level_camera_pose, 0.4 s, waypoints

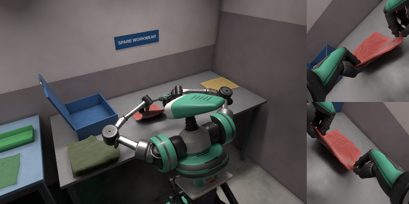R 61 891 1291, -5 100 7, -60 -8 80, 0, tips 17 41 124, 23 54 127, 5 52 124, -13 47 122, -27 48 109. L -94 892 1216, -3 100 8, 33 8 -94, 0, tips 15 -36 125, 22 -51 126, 3 -51 126, -12 -47 122, -28 -49 109. Base. Camera 1003, -2 55 84, 100 4 0
R515723573495600507440492580000t500500500i500500500m500500500r500500500l500500500 L477723554497600508533508406000t500500500i500500500m500500500r500500500l500500500 B500500500

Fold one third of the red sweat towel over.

R516724572496600506440493580000t503531484i497479491m500494497r500501500 L477724553497600507533508406000t504465483i496520490m502510494
